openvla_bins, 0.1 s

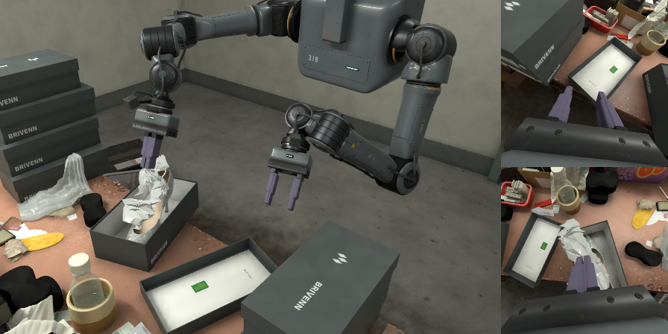R -243 -9 987, -22 97 7, -91 -23 35, 2. L 69 83 972, -27 95 -17, -93 -21 31, 45. Base. Camera 729, 2 -86 -51

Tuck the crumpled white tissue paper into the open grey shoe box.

126 139 137 134 130 127 1 118 128 129 129 129 128 111 128 128 128
